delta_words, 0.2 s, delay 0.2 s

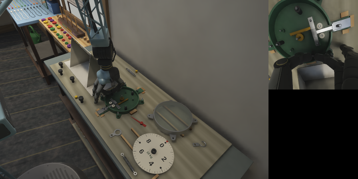R -118 680 690, 5 100 3, -95 6 -32, 5, tips 0 -16 158, 30 95 176, 0 13 161, -30 95 176. Camera 722, 1 69 72, 100 -1 0

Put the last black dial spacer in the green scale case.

R right 0 open 3t500498500i500500500m500501500r500501500
